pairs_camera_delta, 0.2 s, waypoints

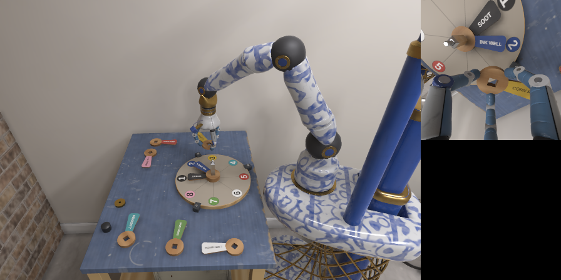R -5 15 1124, 2 82 58, -38 -53 76, 50, tips 0 -30 146, 30 18 146, -30 17 146. Base. Camera 784, -2 -82 -58

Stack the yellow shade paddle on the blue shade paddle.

position x=+13 y=+40 z=-86 rotation rx=+0.8 ry=+25.8 rz=+17.6 grip=-14 thumb thumb_x=+0 thumb_y=+22 thumb_z=-10 index index_x=-30 index_y=-17 index_z=-14 middle middle_x=+31 middle_y=-16 middle_z=-15 | base forward=+0 left=+0 turn_left=+0.0
